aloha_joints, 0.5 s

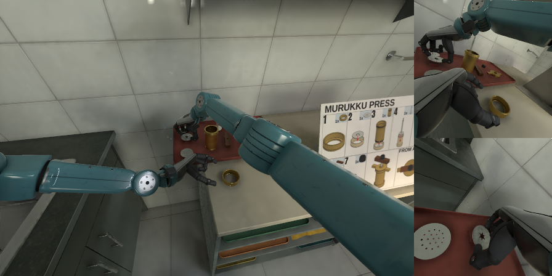R joints 90 -8 -61 14 78 -55 -34, 710 -15 20, 0 0 -100, 67 74 0, 28, tips 16 17 107, 16 76 108, 6 44 65. L joints 99 23 -123 100 131 19 31, 494 -92 38, -23 -88 -42, -97 26 -1, 50, tips 15 -2 125, 15 -91 125, 6 -44 74. Torso joints 231. Base. Head -10 40. Camera 184 -15 454, 75 -13 -64, -17 -98 0
[1.723, 0.403, -2.146, 1.754, 2.278, 0.338, 0.539, 0.53, 0.015, -0.002, 0.125, 0.015, -0.091, 0.125, 0.006, -0.044, 0.074, 1.576, -0.135, -1.066, 0.253, 1.358, -0.954, -0.598, 0.30, 0.016, 0.017, 0.107, 0.016, 0.076, 0.108, 0.006, 0.044, 0.065, 0.231, 0.000, 0.000, 0.000, -0.175, 0.699]

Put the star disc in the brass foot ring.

[1.719, 0.401, -2.144, 1.749, 2.276, 0.337, 0.540, 0.52, 0.015, -0.002, 0.125, 0.015, -0.091, 0.125, 0.006, -0.044, 0.074, 1.644, 0.093, -1.144, 0.740, 1.342, -1.127, -0.271, 0.14, 0.016, 0.021, 0.106, 0.017, 0.071, 0.106, 0.006, 0.044, 0.065, 0.232, 0.000, 0.000, 0.000, -0.174, 0.699]
